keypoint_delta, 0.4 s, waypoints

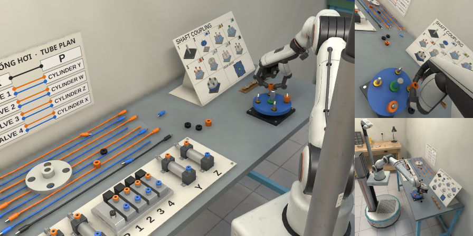R 344 802 1380, 0 100 0, -91 0 41, 8, tips 25 45 154, 25 84 156, 9 64 89, -14 60 79, -31 60 72. Base. Camera 880, -2 56 83, 100 4 0

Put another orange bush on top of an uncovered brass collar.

R501511500492500503507500497t501507498i501494497m500500500r500500500l501500500 B500500500
